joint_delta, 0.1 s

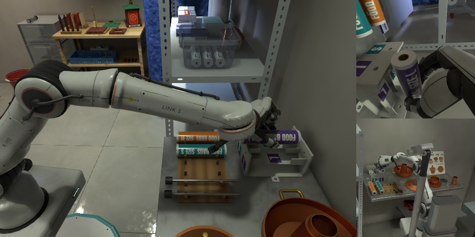R joints -8 37 70 -100 -53 52, 855 261 153, 71 16 -68, -13 99 9, 41, tips 21 36 176, 33 99 178, 9 98 177, -14 60 80, -31 59 72. Torso joints 400. Base. Camera 640 -356 653, -12 80 -59, 99 14 -1

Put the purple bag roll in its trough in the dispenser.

R497557410472492537485t502517496i499491498m500493498r500499501l501500500 B500500500
